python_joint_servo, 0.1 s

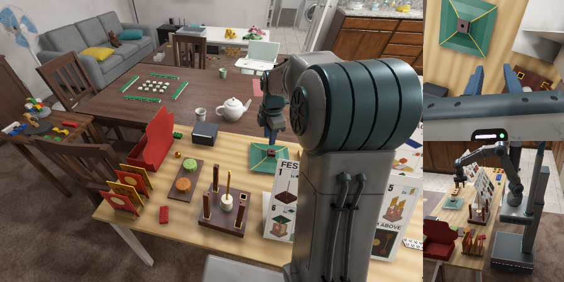R joints -28 20 -19 99 -2 60 77, 546 76 254, 6 -14 -99, -92 -40 0, 34. Torso joints 509. Base. Camera 4 169 725, 70 16 -69, 23 -97 0
arm.servo_j([-0.491, 0.344, -0.339, 1.734, -0.037, 1.047, 1.347])
arm.gripper.move(0.034)
torso.move(0.509)
base.move(0.000, 0.000, 0.000)

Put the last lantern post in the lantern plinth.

arm.servo_j([-0.319, 0.389, -0.305, 1.673, 0.006, 1.012, 0.980])
